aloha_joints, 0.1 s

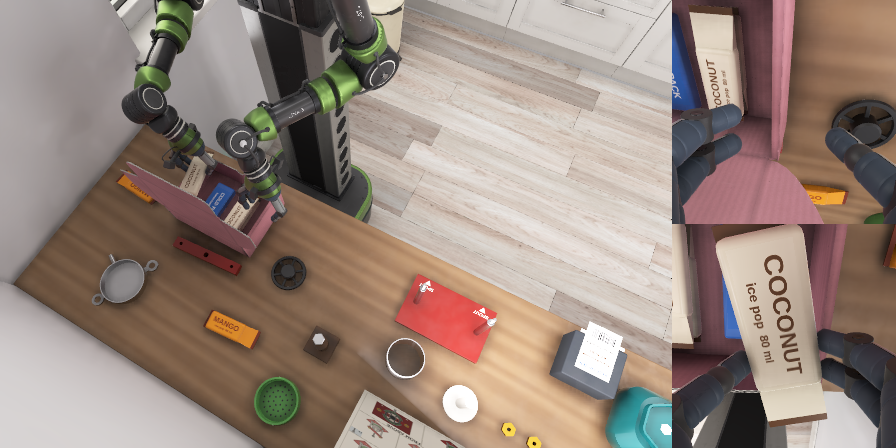R joints -23 -22 115 35 -82 100, 308 -68 936, 8 -4 -100, 18 -98 6, 44, tips 0 -30 145, 12 30 147, -12 32 147. L joints -27 -24 118 -35 -98 -64, 333 158 947, 21 -13 -97, 3 99 -13, 59, tips 0 38 145, 12 -38 146, -12 -37 146. Torso joints 799. Base. Camera 624 599 1965, -31 -23 -92, -49 87 -5
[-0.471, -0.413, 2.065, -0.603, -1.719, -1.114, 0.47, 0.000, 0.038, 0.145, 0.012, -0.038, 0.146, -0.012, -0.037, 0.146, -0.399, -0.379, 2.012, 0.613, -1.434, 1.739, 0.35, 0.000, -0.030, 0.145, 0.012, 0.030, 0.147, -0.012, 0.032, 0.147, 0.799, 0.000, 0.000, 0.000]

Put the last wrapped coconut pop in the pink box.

[-0.471, -0.414, 2.065, -0.603, -1.719, -1.113, 0.47, 0.000, 0.039, 0.145, 0.012, -0.038, 0.146, -0.012, -0.038, 0.146, -0.492, -0.336, 1.963, 0.607, -1.270, 1.940, 0.23, 0.000, -0.020, 0.143, 0.012, 0.022, 0.145, -0.012, 0.021, 0.145, 0.799, 0.000, 0.000, 0.000]
